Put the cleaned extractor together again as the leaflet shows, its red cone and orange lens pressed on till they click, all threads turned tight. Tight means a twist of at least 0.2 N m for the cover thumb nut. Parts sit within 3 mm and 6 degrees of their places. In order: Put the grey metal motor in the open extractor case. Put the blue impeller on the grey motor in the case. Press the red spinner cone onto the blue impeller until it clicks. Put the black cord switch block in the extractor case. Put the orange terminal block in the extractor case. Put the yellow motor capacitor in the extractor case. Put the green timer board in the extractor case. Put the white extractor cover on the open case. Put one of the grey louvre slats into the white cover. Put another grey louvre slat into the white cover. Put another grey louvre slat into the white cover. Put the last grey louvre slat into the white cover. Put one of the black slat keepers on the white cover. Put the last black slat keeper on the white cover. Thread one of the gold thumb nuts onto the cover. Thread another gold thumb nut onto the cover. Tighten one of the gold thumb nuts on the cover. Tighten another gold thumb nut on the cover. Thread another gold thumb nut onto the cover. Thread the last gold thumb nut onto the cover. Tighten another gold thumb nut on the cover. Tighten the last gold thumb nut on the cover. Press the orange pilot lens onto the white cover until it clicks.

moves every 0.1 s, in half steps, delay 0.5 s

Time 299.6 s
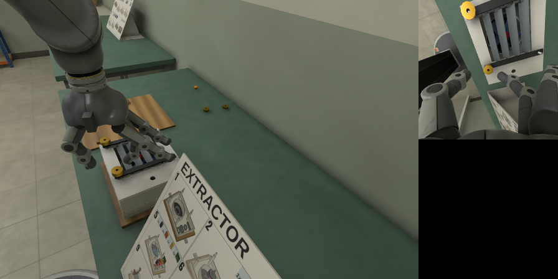C539 R452590342502600501596498529055t500451676i530621661m500530678r470624658e397444309

R500500500500406500500t500505499i500503497m500495499r500501499
R500502500502408498500t500501500i500502498m500504501
R502502500502408500500t500503500r500504496
R502502500500408500500
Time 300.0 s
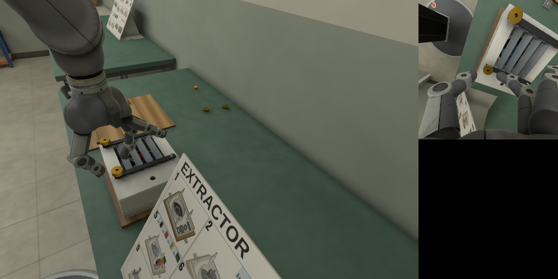C539 R452590342501600503553497585041t500464676i530621661m500528678r470624658e399444307

R502502500500406500500
R500500500502406500500e503502506
R500500500502404500500r500504496
R500502502500402500500
